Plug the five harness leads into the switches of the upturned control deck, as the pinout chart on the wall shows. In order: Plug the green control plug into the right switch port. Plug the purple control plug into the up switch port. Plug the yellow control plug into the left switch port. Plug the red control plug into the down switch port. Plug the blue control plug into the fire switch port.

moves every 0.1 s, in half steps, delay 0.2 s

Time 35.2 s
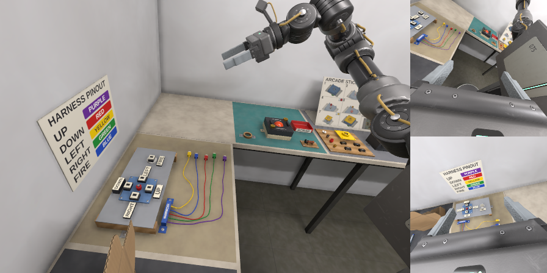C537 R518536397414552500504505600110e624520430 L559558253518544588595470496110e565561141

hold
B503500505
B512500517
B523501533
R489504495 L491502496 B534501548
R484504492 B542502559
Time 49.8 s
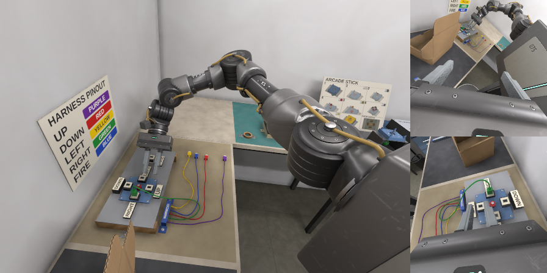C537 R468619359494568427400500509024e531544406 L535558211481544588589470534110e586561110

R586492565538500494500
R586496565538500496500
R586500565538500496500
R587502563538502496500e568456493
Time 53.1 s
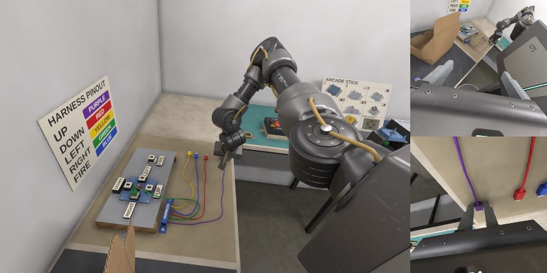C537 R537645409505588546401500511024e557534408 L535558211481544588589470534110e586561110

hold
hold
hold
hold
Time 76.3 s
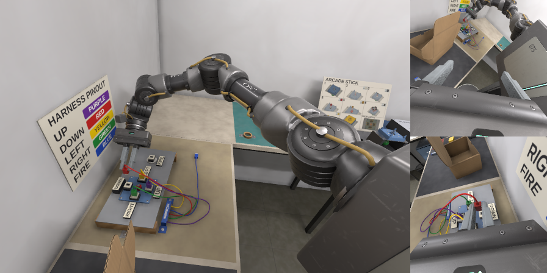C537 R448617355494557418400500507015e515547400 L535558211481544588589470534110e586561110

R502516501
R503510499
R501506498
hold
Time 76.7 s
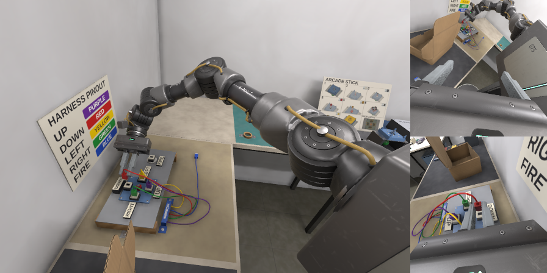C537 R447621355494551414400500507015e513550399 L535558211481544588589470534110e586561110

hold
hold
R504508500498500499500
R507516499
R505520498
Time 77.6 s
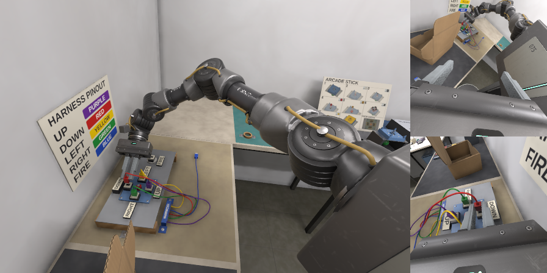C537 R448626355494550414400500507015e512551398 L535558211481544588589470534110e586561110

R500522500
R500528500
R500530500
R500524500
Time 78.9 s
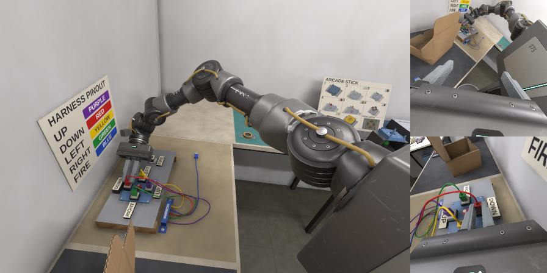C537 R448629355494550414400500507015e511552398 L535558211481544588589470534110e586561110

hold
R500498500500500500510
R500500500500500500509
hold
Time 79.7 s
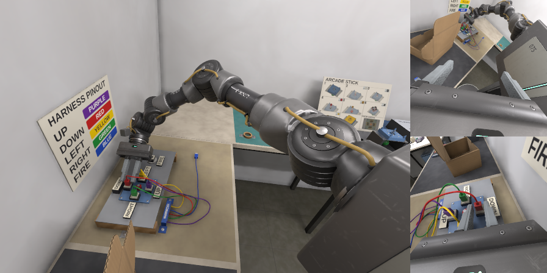C537 R448628355494551414400500507024e511552398 L535558211481544588589470534110e585561110

R534462548536498500500e532468516
R546464556543498499500
R553470560543498499500
R559478560542498496500
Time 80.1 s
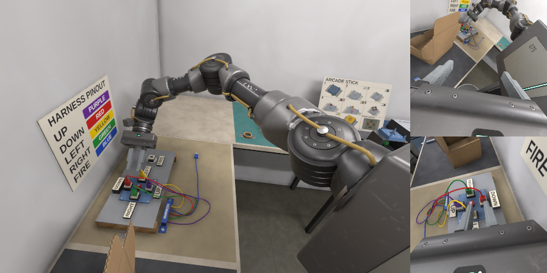C537 R453621363494566426400499507023e516547400 L535558211481544588589470534110e585561110

R562484559542498496500
R563490558541498498500
R564494556541498498500
R565498554541498498500e547468508
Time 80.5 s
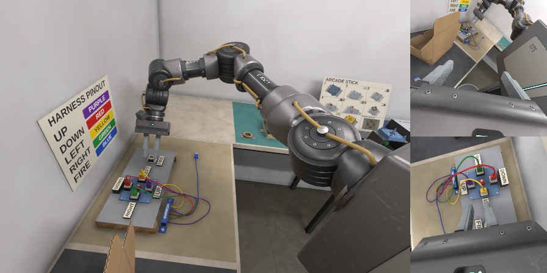C537 R465617375496586449400499506024e527538404 L535558211481544588589470534110e586561110

R565502554541498498500
R565506554541498498500
R565510554541498498500
R567514553541498498500
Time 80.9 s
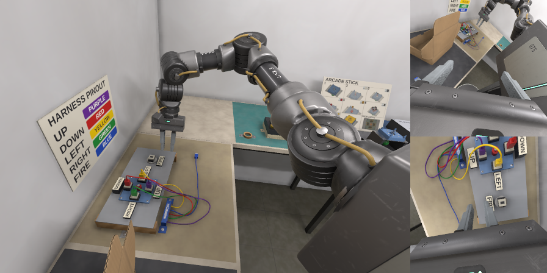C537 R478617387498597475400499504024e537531406 L535558211481544588589470534110e586561110

R567518550541498498500
R565526550541498498500e521488499
R561532548543500499500
R553536542543500499500
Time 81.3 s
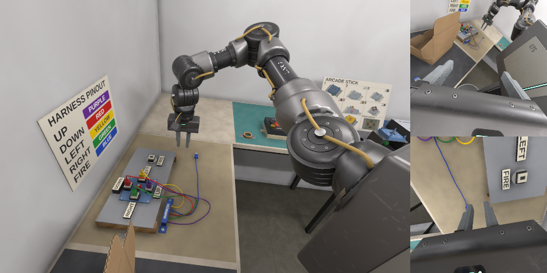C537 R492620397499600504400499503024e545524406 L535558211481544588589470534110e586561110

R546540534541498498500
R533540523539498497500
R520538514537498498500
R507530508529498501500
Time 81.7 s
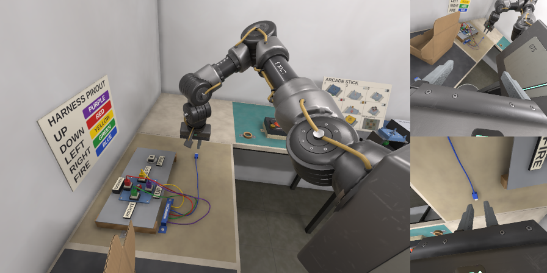C537 R502628405500594533400500502024e544524405 L535558211481544588589470534110e586561110

R503520504518500500500
R502510501509500500500e471508495
R503504499e481498493
R502502501e491494496
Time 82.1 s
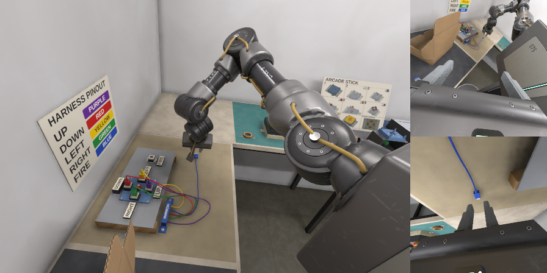C537 R504633407501587549400500501024e533529404 L535558211481544588589470534110e586561110

hold
hold
hold
hold
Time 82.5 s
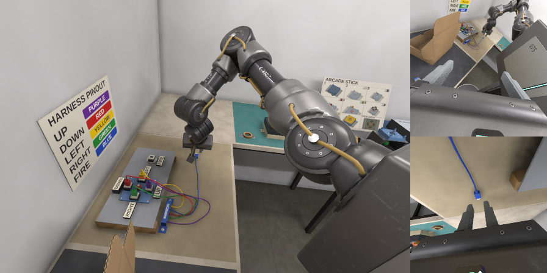C537 R504634407500587550400500501024e531529404 L535558211481544588589470534110e586561110

R500522509516502499500
R500544518529502501500e418566480
R497552516524500501500
R498544513
R501528507
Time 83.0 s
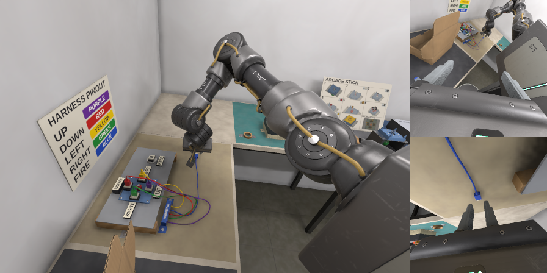C537 R504638408501582558400500502024e523535402 L535558211481544588589470534110e586561110

R505516504
R502508501
hold
hold
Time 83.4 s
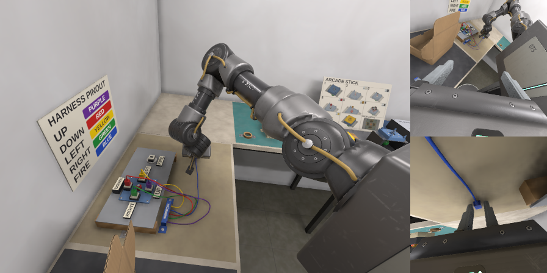C537 R504645410501579561400500502024e518540401 L535558211481544588589470534110e585561110

R500500500500500500476
hold
hold
hold
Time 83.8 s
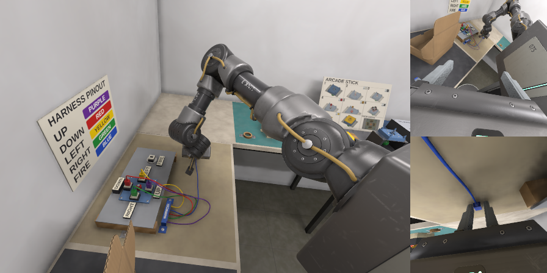C537 R504645410501579561400500502024e518541401 L535558211481544588589470534110e585561110

hold
hold
hold
R500486500491500500500
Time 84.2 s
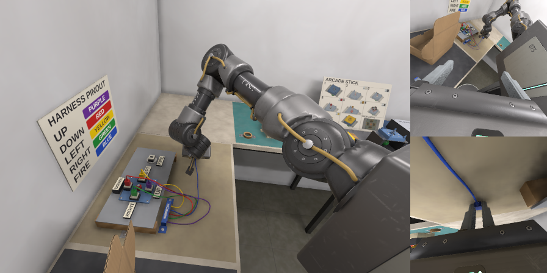C537 R504645410501579561400500502015e518541401 L535558211481544588589470534110e585561110

R498472499480502499500
R493458496469502500500
R487450491462502501500
R477444489459500502500
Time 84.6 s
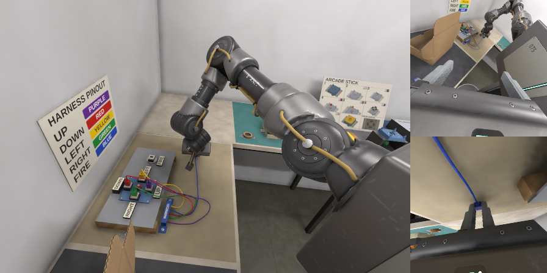C537 R504642410502584554400500502015e522535402 L535558211481544588589470534110e585561110

R469444485458500504500
R463450484459500502500
R458452482459502502500
R454456480459502502500e525494503
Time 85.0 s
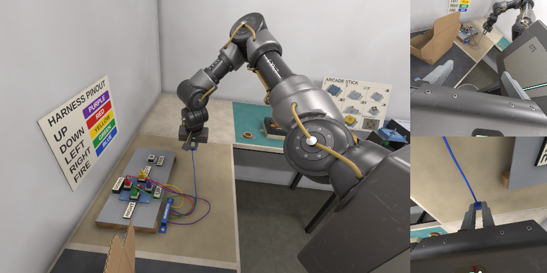C537 R499631408500596529400499503015e536520403 L535558211481544588589470534110e585561110

R451460478459502502500
R449464477459500502500
R449470477460500500500
R445472475460502500500
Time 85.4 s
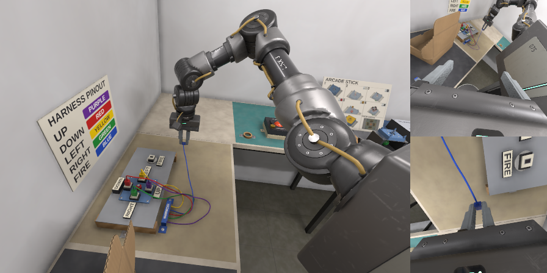C537 R489622404499600500400499504015e542517403 L535558211481544588589470534110e586561110

R443476474460502500500
R442478474459502502500
R443482472461502503500
R443488472462502501500e441526489
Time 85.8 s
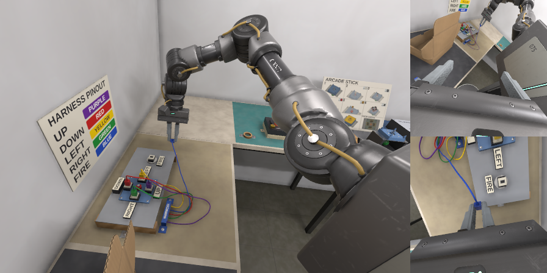C537 R478616399498596472400499505015e537521403 L535558211481544588589470534110e586561110

R442494474462500501500e433524483
R445502475459500502500e432532480
R449510477459502502500e438544481
R461520483462502501500e449556486
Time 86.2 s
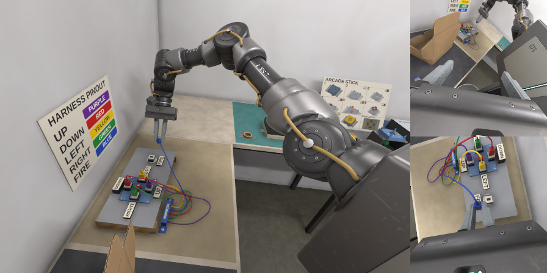C537 R466614394496584447400499506015e525526401 L535558211481544588589470534110e586561110

R475528488463502502500e465566494
R487528494470502503500e479564497
R496522498479502501500e490548497
R500516500488500501500e496530500
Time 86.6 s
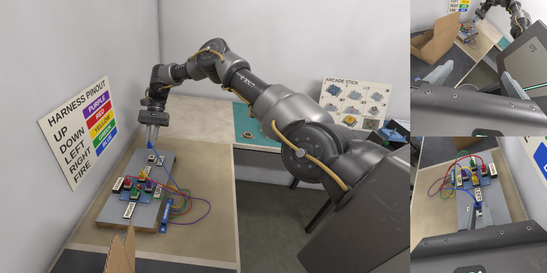C537 R459619390495567426400500507015e514537398 L535558211481544588589470534110e586561110

R501512498
hold
R500504500
hold
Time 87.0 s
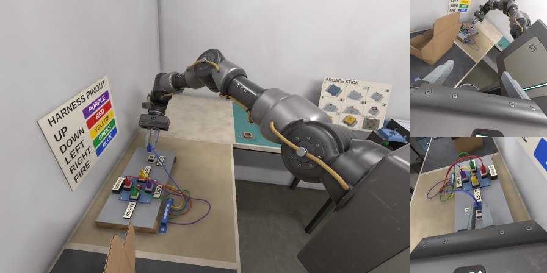C537 R459622390494561421400500507015e512544398 L535558211481544588589470534110e586561110

hold
hold
R506506501496500500500
R509514500493500501500
R506520501494500499500
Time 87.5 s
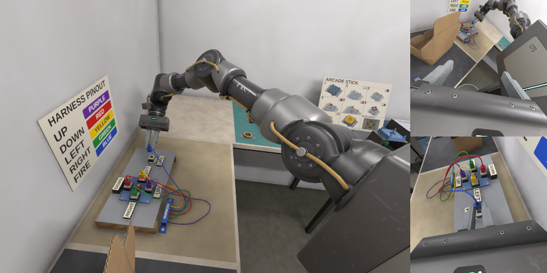C537 R459622390494561421400500507015e512545398 L535558211481544588589470534110e586561110

R502520501
R500516500
R501514498
R501516498
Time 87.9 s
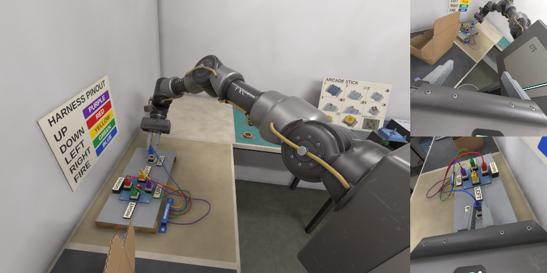C537 R460626391495558419400500507015e511549398 L535558211481544588589470534110e586561110

R500520500
R500526500
R500532500
R500528500
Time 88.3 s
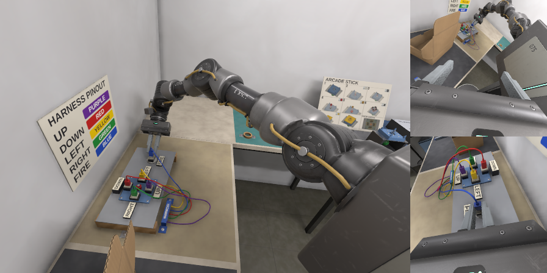C537 R460628390494558419400500507015e511551397 L535558210481544588589470534110e586561110

hold
hold
hold
R498510499
R498500499
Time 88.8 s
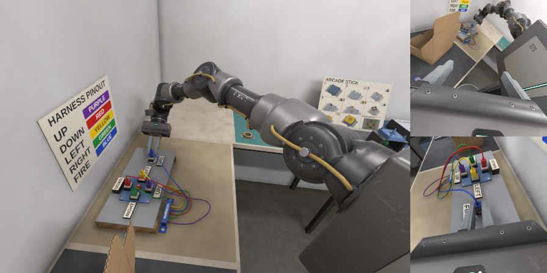C537 R460629390494557418400500507015e510554397 L535558210481544588589470534110e586561110

R498496499503500499500
hold
hold
R499496502
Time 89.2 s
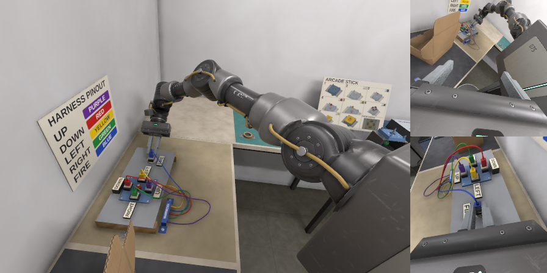C537 R460629390495558419400501507015e511552397 L535558211481544588589470534110e586561110

hold
hold
R500498500499500502510
R500500500499500502509
hold
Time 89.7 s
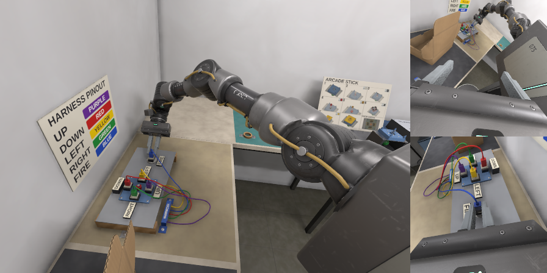C537 R460629390495559419400501507015e511552397 L535558211481544588589470534110e586561110

R501496503503500499500
R506474519510500498500
R515448538518500500500e529428514
R528428552525500499500e542398514
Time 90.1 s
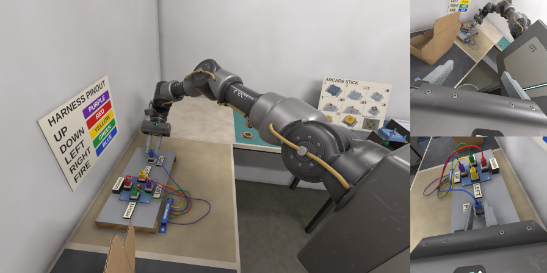C537 R460628391495560420400500507024e511551397 L535558211481544588589470534110e586561110

R543420557530502497500e546384507
R550420551532502498500e542386496
R550424544532500498500e539390488
R537438529528498498500
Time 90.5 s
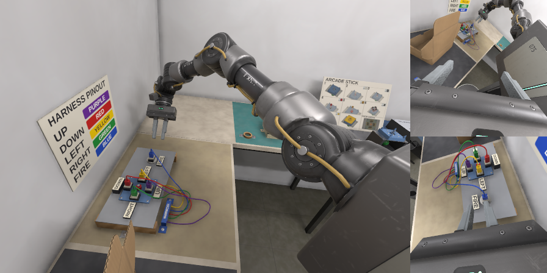C537 R467614401495573432400501508024e518533399 L535558211481544588589470534110e585561110

R522452518521498499500
R510472507512500499500
R505486504
R501496503
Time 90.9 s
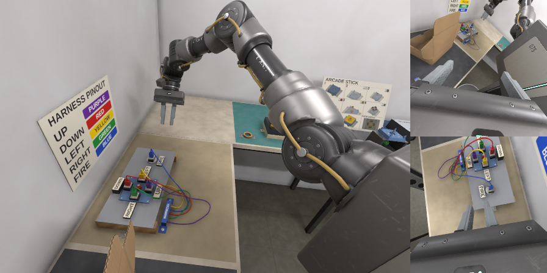C537 R473602407496584446400500507024e524514397 L535558211481544588589470534110e585561110

R499498502
hold
hold
hold
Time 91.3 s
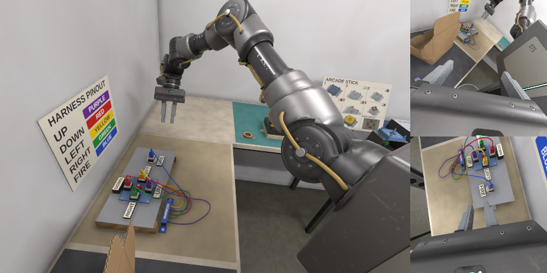C537 R473601407496585447400500508024e525512396 L535558211481544588589470534110e586561110

hold
hold
hold
hold
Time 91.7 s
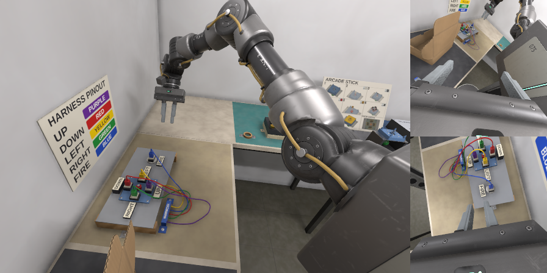C537 R473601407496585447400500508024e525512396 L535558211481544588589470534110e586561110

hold
hold
hold
hold
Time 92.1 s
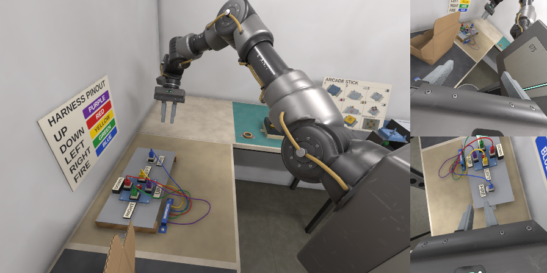C537 R473601407496585447400500508024e525512396 L535558211481544588589470534110e586561110

done
